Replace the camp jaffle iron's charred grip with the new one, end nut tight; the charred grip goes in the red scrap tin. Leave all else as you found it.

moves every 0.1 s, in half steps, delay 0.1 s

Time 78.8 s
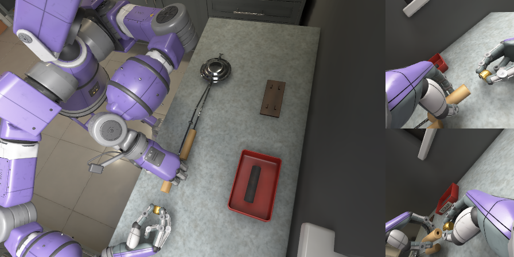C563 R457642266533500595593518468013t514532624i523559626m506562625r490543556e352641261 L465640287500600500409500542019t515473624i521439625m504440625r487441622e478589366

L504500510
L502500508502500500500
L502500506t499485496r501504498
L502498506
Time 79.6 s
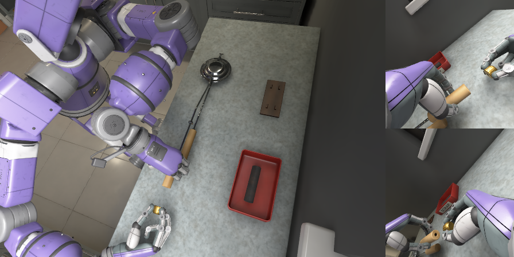C563 R457642266533500595593518468013t514532624i523559626m506562625r490543556e352641261 L466640291500600500409500542019t515473624i521439625m504440625r488442621e480589368

L500500502
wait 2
L500500498498500500500
hold
L500500498498500500500
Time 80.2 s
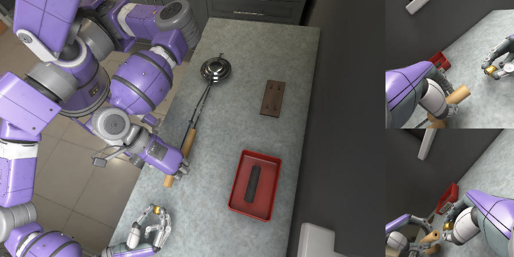C563 R457642266532500595593518468013t514532624i523559626m506562625r490543556e352641261 L467640291500600500409500542019t515473624i521439625m504440625r488442621e480589368

Lm500502500r500502499
L500500502
hold
L500500504
hold
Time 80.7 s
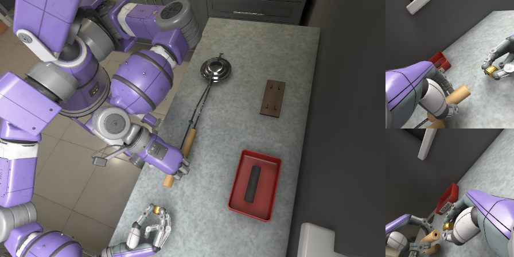C563 R457641266533500595593518468013t514532624i523559626m506562625r490543556e352641261 L467640291500600499409500542019t515473624i521439625m504439626r487441621e480589369

L502500504
L502500504
hold
hold
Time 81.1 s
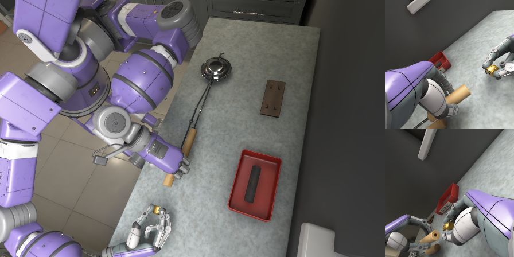C563 R457642266533500595593518468013t514532624i523559626m506562625r490543556e352641261 L467640291500600499409500542019t515473624i521439626m504439626r487441621e481589369

L500500500500498500500
L500498498498498500500
L500500498498498500500
L500500500
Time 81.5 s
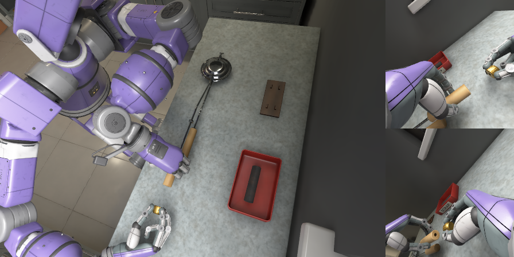C563 R457642266532500595593518468013t514532624i523559626m506562625r490543556e352641261 L467640291500600498409501541019t515473624i521439626m504439626r487441621e480589369

hold
L500500502
L500500504
hold
L502498504
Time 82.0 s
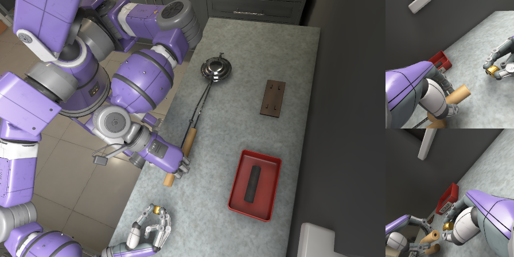C563 R457642266533500595593518468013t514532624i523559626m506562625r490543556e352641261 L467640291500600498409501541019t515473624i521439626m504439626r487441621e481589369

L502498504
hold
L500500502
hold
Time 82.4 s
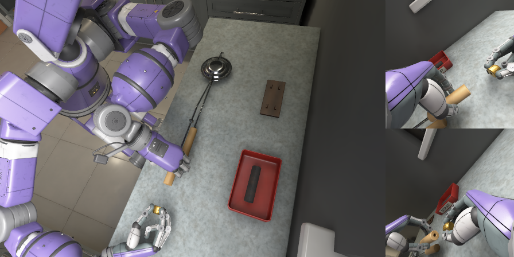C563 R457641266532500595593518468013t514532624i523559626m506562625r490543556e352641261 L467640292500600498409501541019t515473624i521439626m504439626r487441621e481589370

hold
R508500522 L506500518
R514500544 L512500534
R519498556502500502500 L514500544e520492538
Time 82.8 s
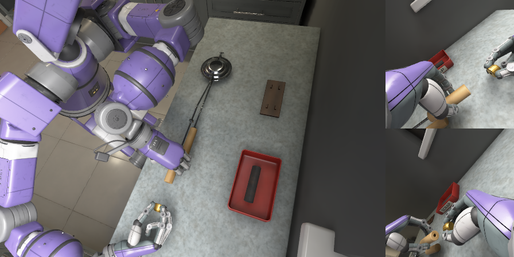C563 R458642269532500595593518468013t514532624i523559626m506562625r490543556e352641261 L468640295500600498409501541019t515473624i521439626m504439626r487441621e482589371

R519498554 L514500544
R519500552 L514500542t500485496i499508497m501503498
R519500552 L514500542
R519500554 L514500544502498502500
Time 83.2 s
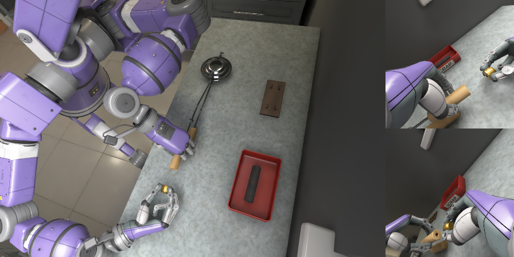C563 R462641280532500595593520468013t514532624i523559626m506562625r490543556e351642262 L471640304500600498409501541019t515473624i521439625m504439625r487441621e486588379

R519498554 L514500544
R519498552500500502500 L514500538502500500500
R519500554 L512500534
R517500550e512496496 L508500524
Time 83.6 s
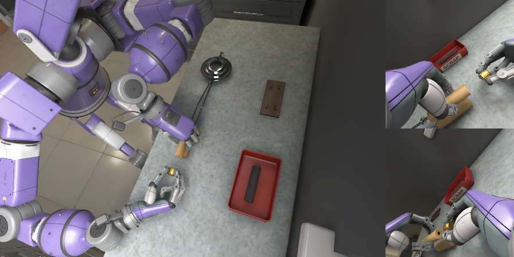C563 R466641292532500595593520468013t514532624i523559626m506562625r490543556e353643262 L474640312499600499409500540019t515473624i521439625m505439625r487441621e490589388

R514500544 L506500518
R508498526
hold
L500500500
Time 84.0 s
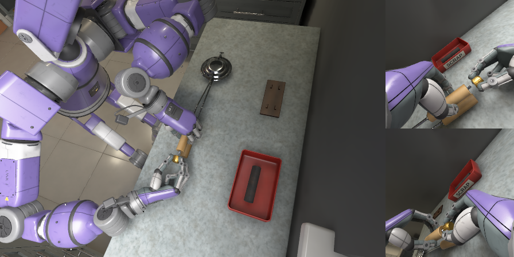C563 R468641299532500595593520468013t514532624i523559626m506562625r490543556e355643262 L475640316499600499409500540019t515473624i521439625m505439625r487441621e491589392

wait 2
R502500504
R504498508
R504498508
hold
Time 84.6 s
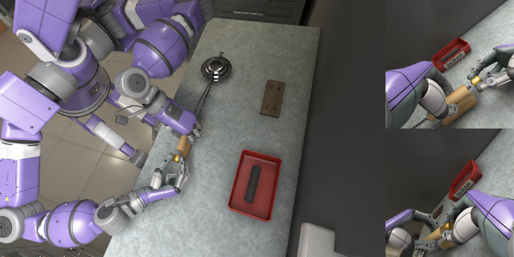C563 R469641300532500595593520468013t514532624i523559626m506562625r490543556e356643262 L475640316499600499409500540019t515473624i521439625m505439625r487441621e491589392

hold
hold
R500500504
R502500508
R504500510
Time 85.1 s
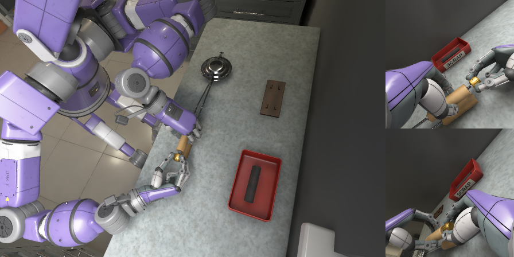C563 R469641300532500595593520468013t514532624i523559626m506562625r490543556e356643262 L475640316499600499409500540019t515473624i521439625m505439625r487441621e491589391

R504498510
Lt501485496i500507498m499502499
R500500502
hold
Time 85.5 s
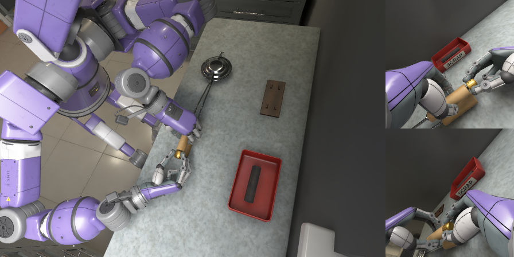C563 R470641302532500595593520468013t514532624i523559626m506561625r490543556e357643261 L475640316499600499409500540019t515473624i521439625m504439625r487441621e491589391

hold
R502500502512498538500
R502500502527498576500
R502500498531502592500
R502502498531502592500
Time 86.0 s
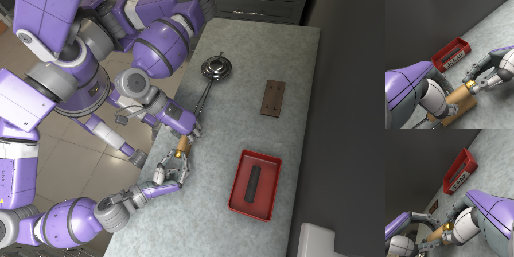C563 R470641303531499595584547473013t514531624i523558626m506561625r490543556e359635258 L475640316499600499409500540019t515473624i521439625m504439625r487441621e491589392

R502502498531500594500
R502502498531500594500
R502502498531500594500e578472497
R502504498531500594500 Le498490502
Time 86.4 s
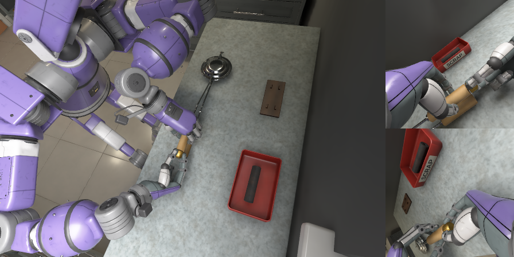C563 R470641302532499595534593489013t514531624i523558626m506561625r490543556e371626255 L475640316499600499409500540019t515473624i521439625m504439625r487441621e491589392

R502504498531500594500
R500504500533500594500
R500504500533500592500
R500504500533500592500
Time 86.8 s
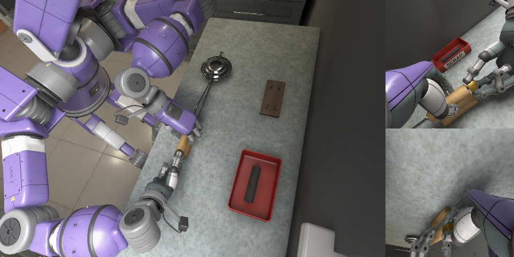C563 R470642302533500594467594512013t514531625i523558625m506561625r490543556e388622256 L475640316500600499409500540019t515473624i521439625m504439625r487441621e491588392

R498504500533500592500
R498504500531500586500
R500502498521500556500e540504522
R500502498t504517495m501492496
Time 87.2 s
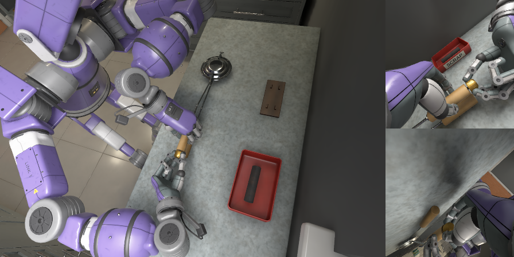C563 R470642302533500594418550529013t513531624i523558625m506561625r490543556e402624262 L475640316499600499409500540019t515473624i521439625m504439625r487441621e491588392

R498502496
R498502496500500500500
hold
hold
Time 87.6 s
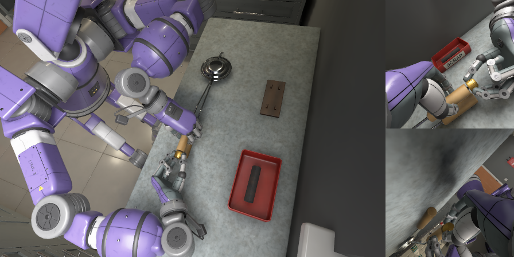C563 R470642302533500594414541530014t514530625i523558625m507561625r490543556e404623263 L475640316499600499409500540019t515473624i521439625m504439625r487441621e491588392

R500502496500500498500t502509498i499495498m500496498
R500500496500498496500t501500500i500499500m500499500
R500500498498498492500t500499500i500501500m500501500
R500498498494500482500t500498500i500501500m500501500
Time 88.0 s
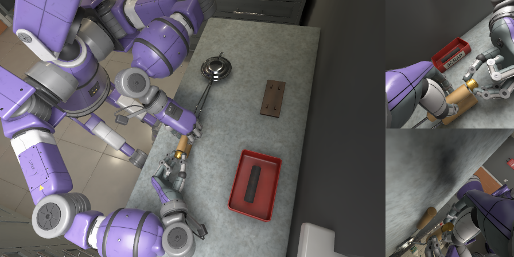C563 R470642302532500595414542529016t514529625i524559626m507562625r490543556e405623264 L475640316499600499409500540019t515473624i521439625m504439625r487441621e491588392

R500498498483502452500t500498500i499502500m500502500
R502498500475500424500t500498500i499503500m500502500
R500500500469500410500t500496499i500509499m500507499r500499504
R500500500469500408500t501497500i500509499m500505500r500497506e422498471
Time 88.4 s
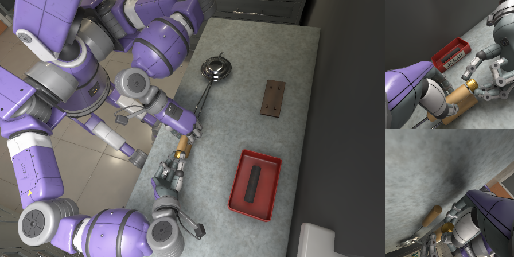C563 R470642302532500595438575521021t514527625i523562626m507565625r490543556e398622260 L475640316499600499409500540019t515472624i521439625m504439625r487441621e491588392

R500498500469500408500i501506500m500503500r500497507
R500500500469500408500t501500500i501501500r500499506
R498500500469500408500r500500504
R498500500471502410500i500499500
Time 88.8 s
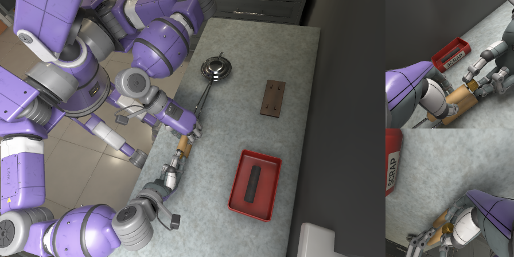C563 R470642302532500595501600500029t515525625i524569625m507569625r490540564e381624255 L475640316499600499409500540019t515472624i521438625m504439625r487441621e491588392

R500500500471502410500r500500502e420516499
R500500500469500408500r500500501
R500500500469500408500
R498502500471500408500
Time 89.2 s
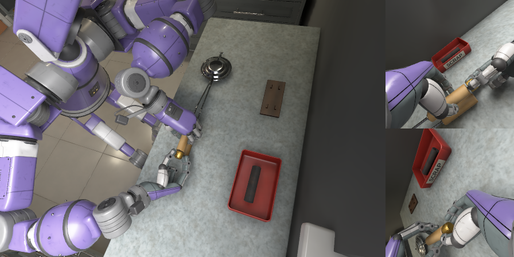C563 R470641302531500595563575479028t515525624i524568625m507569625r490540566e366628255 L475640316499600499409500541019t515472624i521439625m504439625r487441621e491588392

R500500500471500410500
R500502500473500416500
R500502498483502446500
R500502498
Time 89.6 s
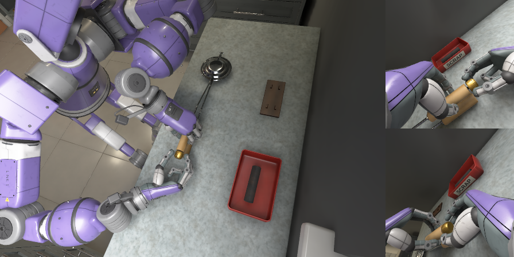C563 R470642302531501595593519469028t515525624i524568625m507569625r490540566e358642261 L475640316499600499409500541019t515472624i521438625m504439625r487441621e491588392

hold
hold
Rt500503500i500497500m500497500
Rt500505500i500495500m500495500
Ri500495500
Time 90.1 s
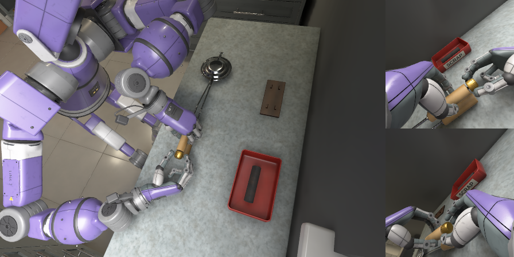C563 R470641302532500595594516468027t515526624i524568625m507568625r490540566e357645262 L475640316499600499409500540019t515472624i521438625m504439625r487441621e491588392

Rt500505500i500495500m500495500
R500500500500500502500t500499500i500495500m500495500
R500500500502500504500i500495500m500495500
R500500500504500508500i500499500m500495500 Lt499485496i499508498r501504498
